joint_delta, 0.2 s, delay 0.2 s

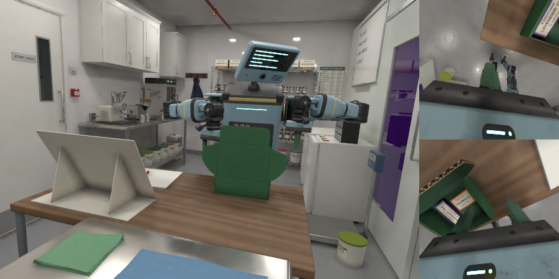R joints 106 33 -84 97 88 -94 87, 503 -143 1008, 1 1 -100, -39 -92 -1, 73. L joints 114 58 -84 129 99 -97 72, 365 238 1058, -1 0 -100, 0 -100 0, 0. Torso joints 465. Base. Camera 1628 86 1280, -96 -21 -17, -22 97 4

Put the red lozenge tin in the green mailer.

R483644516569497496588500 L501500501500501499501501 B500500500
